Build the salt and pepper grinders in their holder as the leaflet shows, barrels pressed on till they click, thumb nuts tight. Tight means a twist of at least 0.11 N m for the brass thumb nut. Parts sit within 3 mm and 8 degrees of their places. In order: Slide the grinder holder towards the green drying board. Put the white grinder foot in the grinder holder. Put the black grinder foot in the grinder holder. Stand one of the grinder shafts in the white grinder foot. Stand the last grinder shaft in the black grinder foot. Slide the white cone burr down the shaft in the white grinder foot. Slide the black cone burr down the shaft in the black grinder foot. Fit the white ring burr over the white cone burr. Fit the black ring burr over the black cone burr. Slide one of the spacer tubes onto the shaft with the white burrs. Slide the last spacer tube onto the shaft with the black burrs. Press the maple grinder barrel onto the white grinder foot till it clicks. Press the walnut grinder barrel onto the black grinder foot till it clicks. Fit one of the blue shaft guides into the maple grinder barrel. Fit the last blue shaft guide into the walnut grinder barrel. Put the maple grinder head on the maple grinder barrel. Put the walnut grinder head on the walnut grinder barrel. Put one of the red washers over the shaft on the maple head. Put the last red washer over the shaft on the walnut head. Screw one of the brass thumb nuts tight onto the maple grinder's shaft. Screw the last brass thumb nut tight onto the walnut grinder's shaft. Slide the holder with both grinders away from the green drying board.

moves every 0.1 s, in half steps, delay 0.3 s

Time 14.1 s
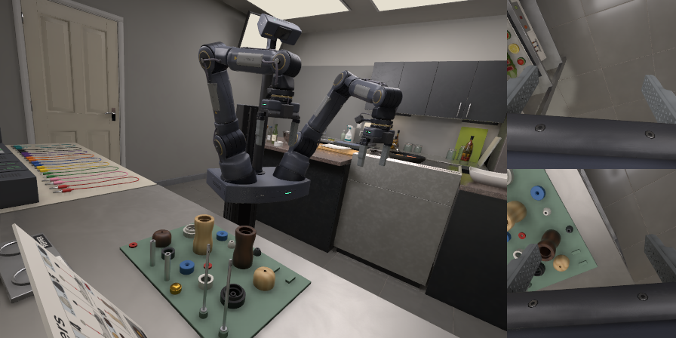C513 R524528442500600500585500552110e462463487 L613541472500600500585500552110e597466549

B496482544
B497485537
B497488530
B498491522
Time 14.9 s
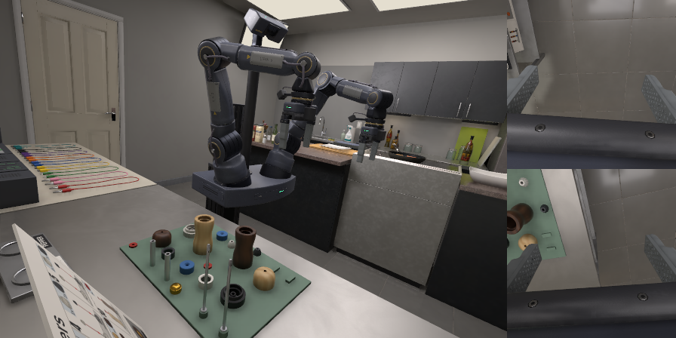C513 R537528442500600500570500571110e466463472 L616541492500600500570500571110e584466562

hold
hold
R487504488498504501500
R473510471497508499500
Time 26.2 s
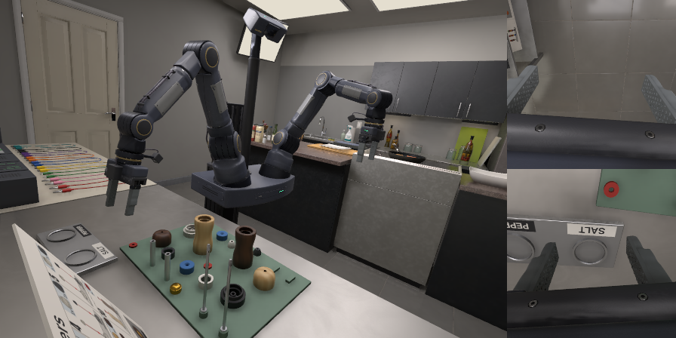C513 R424577410490598484589501455072e456465471 L616541492500600500570500571110e584466562

R604466559516484490500
R601478558516484490500
R588514552513488493500
R572554542509492495500
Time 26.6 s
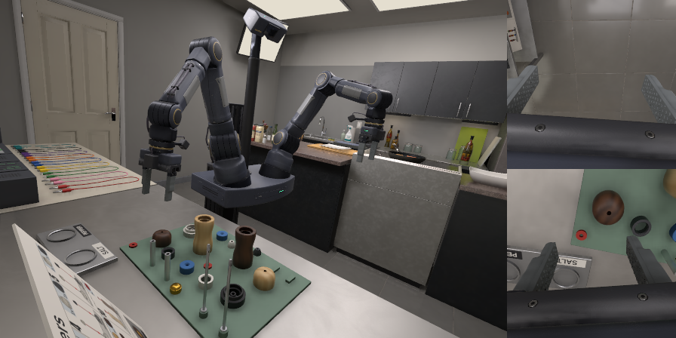C513 R447569423498600495594500465072e455461487 L616541492500600500570500571110e584466562

R545588526
R522600514
R505584507
R499558504
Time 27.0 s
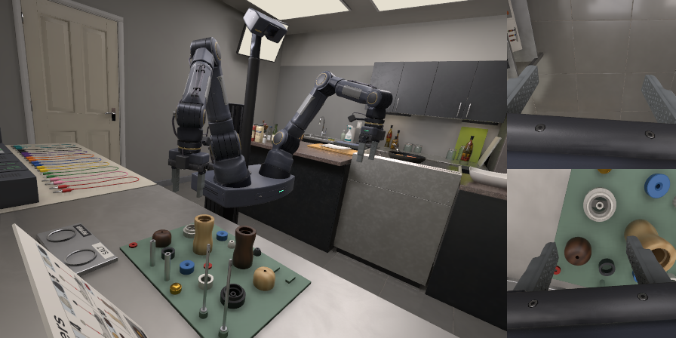C513 R462578431501600501596499471072e455461483 L616541492500600500570500571110e584466562

R499526503
R499508503
hold
hold
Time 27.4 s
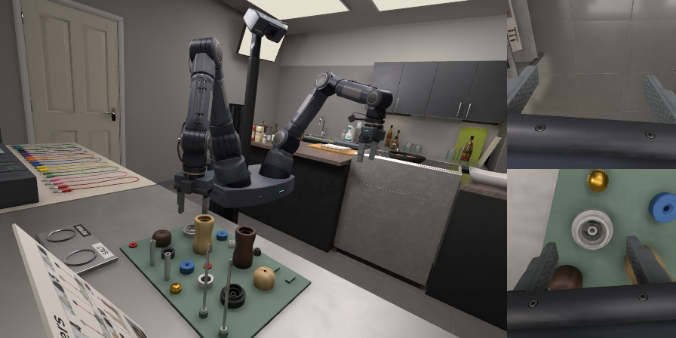C513 R463591432501600502596499471072e458465470 L616541492500600500570500571110e584466562

R501512502499500503500
R502526499
R502544499499500503500
R500550500
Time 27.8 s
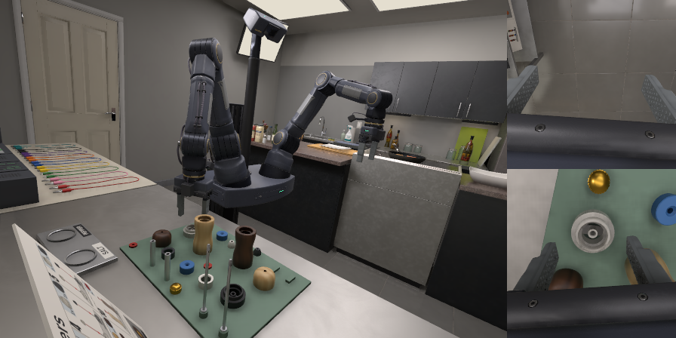C513 R463593432500600501596500471072e458465469 L616541492500600500570500571110e584466562

R499544503498500501500
R499528503
R499512503
hold
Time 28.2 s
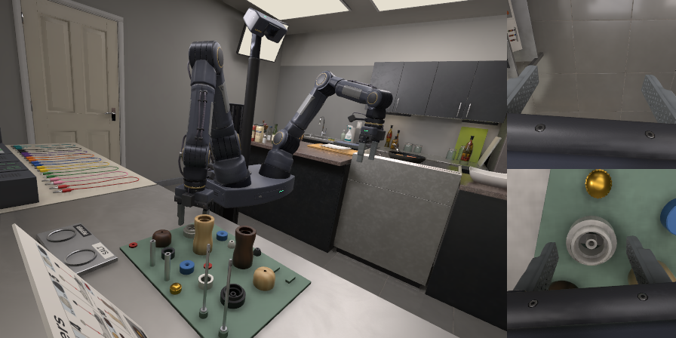C513 R463602432500600501596500471072e461470459 L616541492500600500570500571110e584466562

hold
R501498502500500500475
hold
hold
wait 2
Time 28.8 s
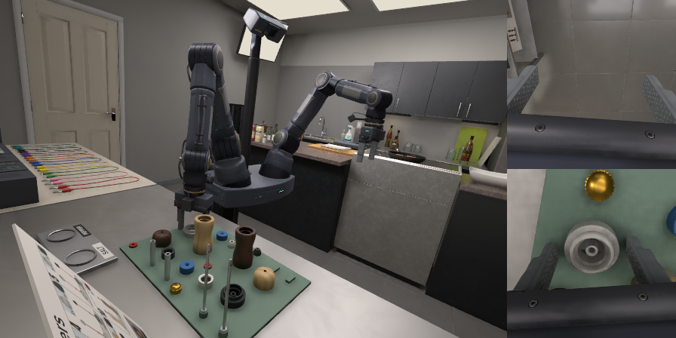C513 R463603432500600500596500471072e461471457 L616541492500600500570500571110e584466562

hold
hold
R499498503498500501490
hold
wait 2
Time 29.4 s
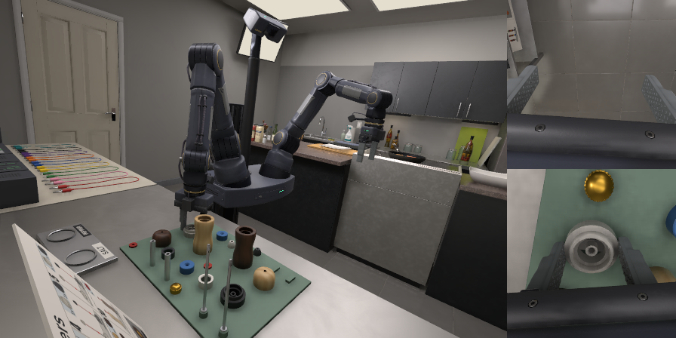C513 R463603432499600500596500471054e461471457 L616541492500600500570500571110e584466562

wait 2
R500482500
R497462499
R487438492500502500500
R472426482500504500500
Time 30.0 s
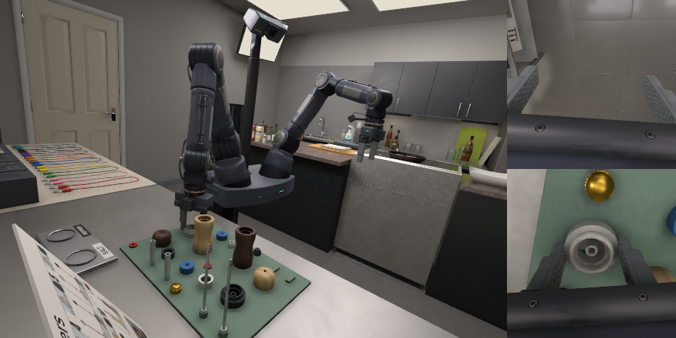C513 R463601432499600500596500471054e461470458 L616541492500600500570500571110e584466562

R449444463502508499500
R426466448502514499500
R414482437500516500500
R412484438500516500500e486518467
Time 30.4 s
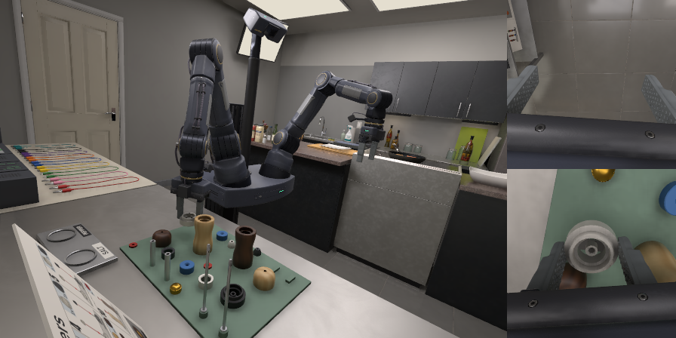C513 R458590428500600500595500468054e458465469 L616541492500600500570500571110e584466562

R412484438500514500500
R412484438498514501500
R414486437498516501500
R412490436498518501500
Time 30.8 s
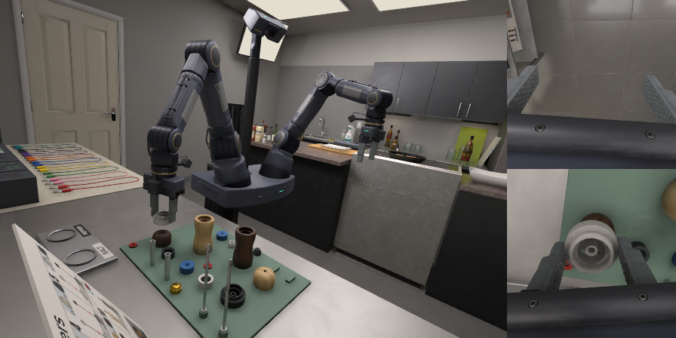C513 R440586414500600501591500458054e456469463 L616541492500600500570500571110e584466562

R414498437498514501500
R412504438498508501500
R415512439
R421516445
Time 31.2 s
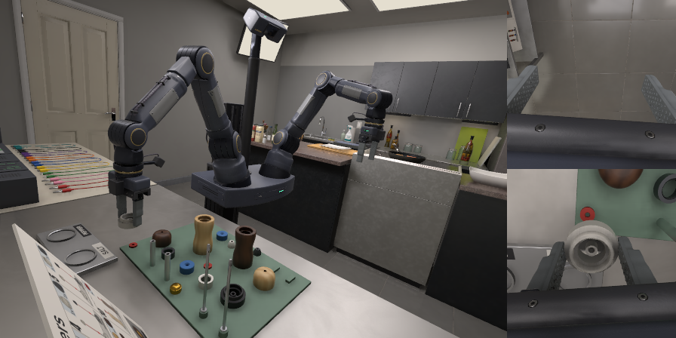C513 R421585399500600500585500448054e452476453 L616541492500600500570500571110e584466562

R440516457
R460512472
R481506488
hold
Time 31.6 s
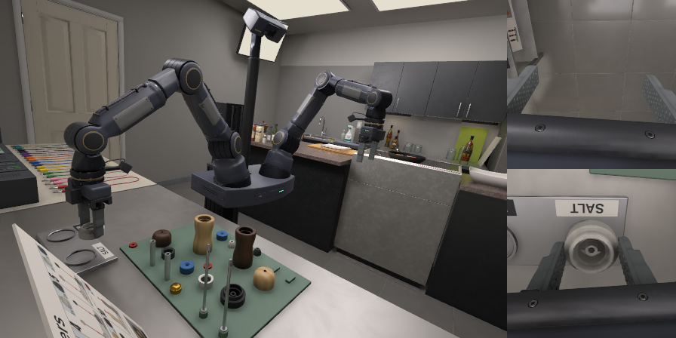C513 R406588388500600500585500447054e446488442 L616541492500600500570500571110e584466562

hold
hold
R501510502
R501524502501502502500
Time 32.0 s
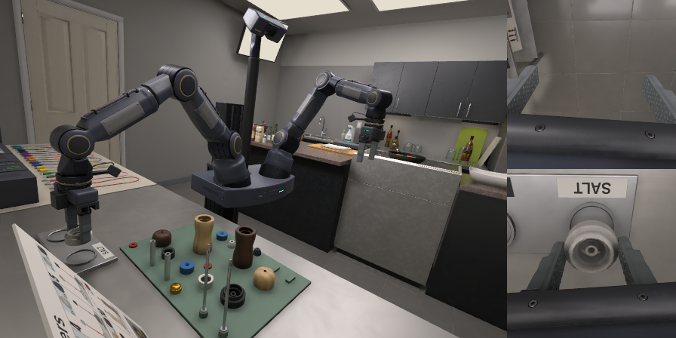C513 R405589387500600500585500447054e445490441 L616541492500600500570500571110e584466562

R501540504
R501544504
R501538504
R499526503
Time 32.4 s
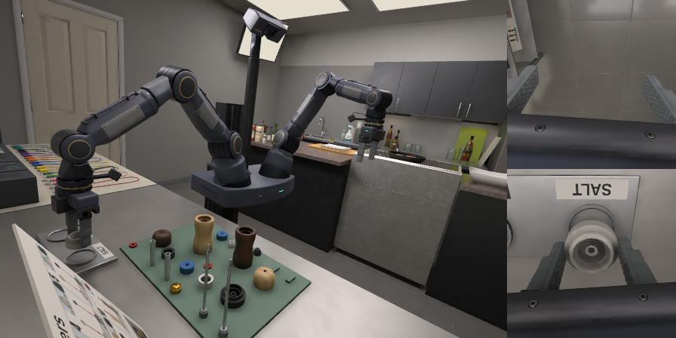C513 R405595387499600500584501446054e445492439 L616541492500600500570500571110e584466562

R499518503
R501512502
R501506502
hold
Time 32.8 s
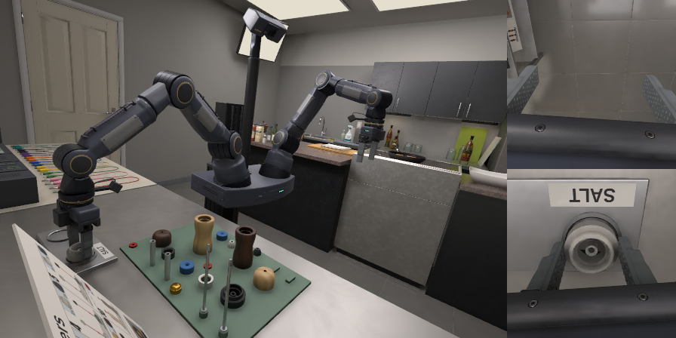C513 R405601387499600500584501446054e444496437 L616541492500600500570500571110e584466562

hold
hold
R501498502498500501515
hold
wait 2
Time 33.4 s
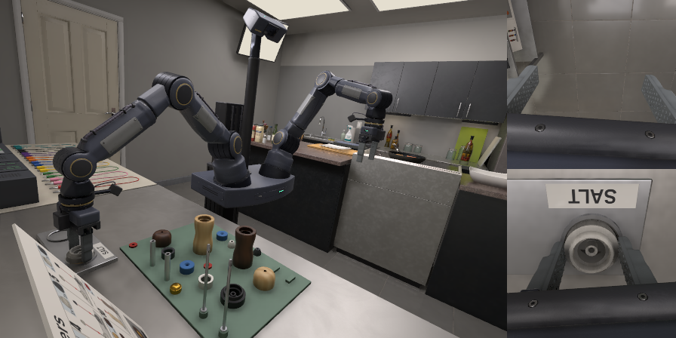C513 R405602387499600500584501446054e444496437 L616541492500600500570500571110e584466562

hold
hold
hold
hold
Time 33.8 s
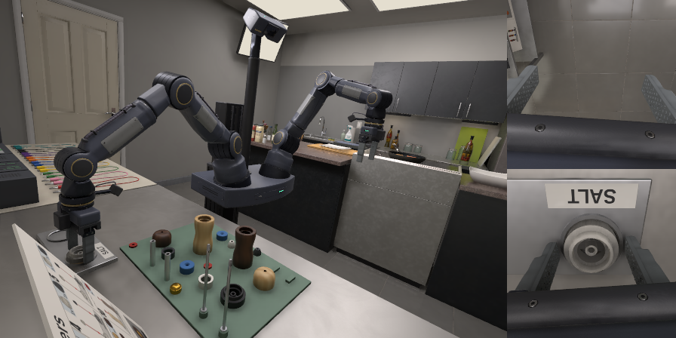C513 R405602387499600499584501446069e444496437 L616541492500600500570500571110e584466562

R499480503
R501458502
R505430502
R515416501500500500503
R547430494
R581460484502498499500
R603482480
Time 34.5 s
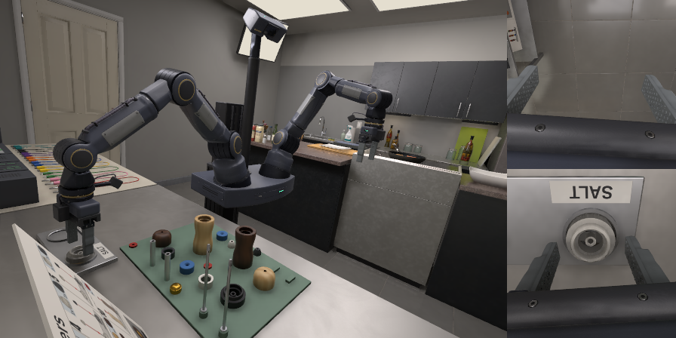C513 R406590387499600499584501446069e446490441 L616541492500600500570500571110e584466562

R607490479
R608492481
R608492481499498498500
R607492479
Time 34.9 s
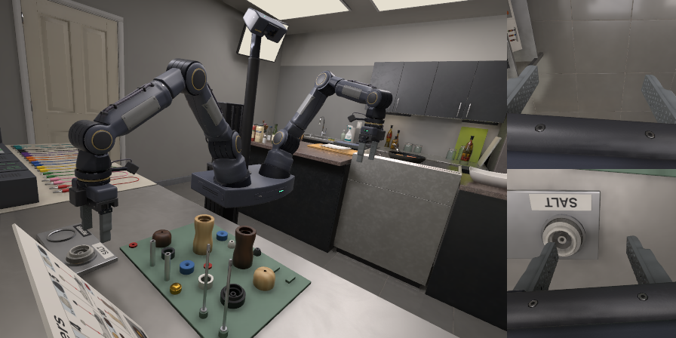C513 R422584383499600500585501447072e454484443 L616541492500600500570500571110e584466562

R609492478
R609494478
R605494480
R607492479
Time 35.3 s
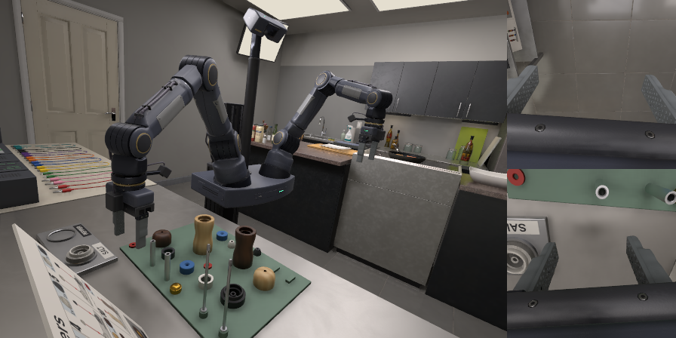C513 R448583378499600500585500448072e463482442 L616541492500600500570500571110e584466562

R608492481
R610492480
R607494479
R609494478
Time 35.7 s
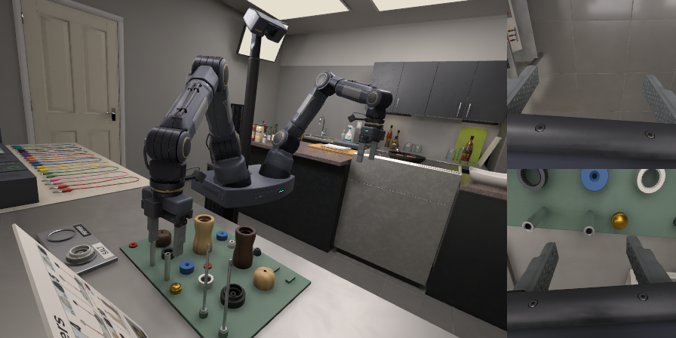C513 R467582374499600500585501448072e471482440 L616541492500600500570500571110e584466562

R603500480500498500500
R594524484
R572550487
R542558494499500498500
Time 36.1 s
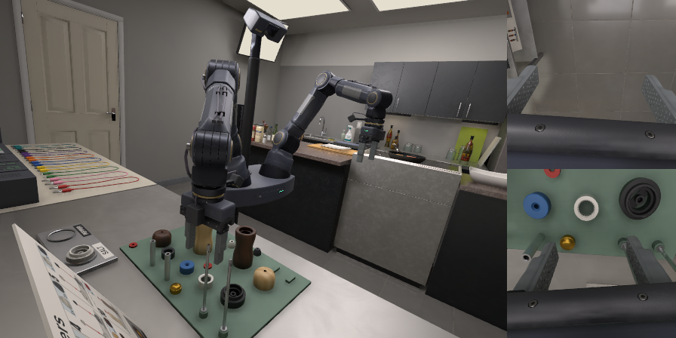C513 R489581369499600500585501448072e481485437 L616541492500600500570500571110e584466562

R515544499
R501524502
hold
hold
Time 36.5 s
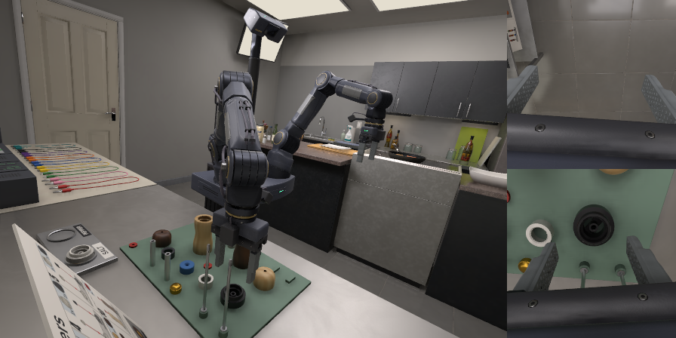C513 R502591367499600500586501448072e488492433 L616541492500600500570500571110e584466562

R499498503
R499500503
R499510503
R499522503
R499536503
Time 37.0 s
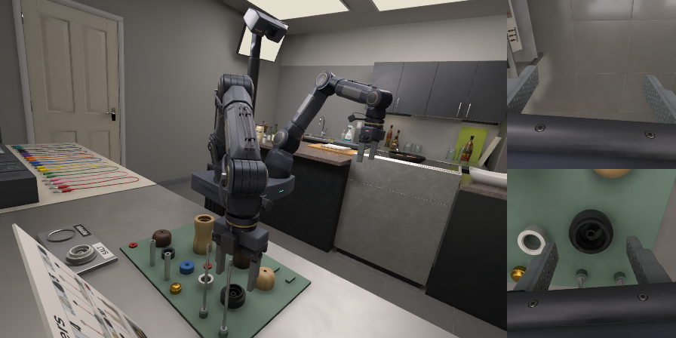C513 R502593367500600500586500448072e488493432 L616541492500600500570500571110e584466562

R499542503
R499536503
R499524503
R499510503
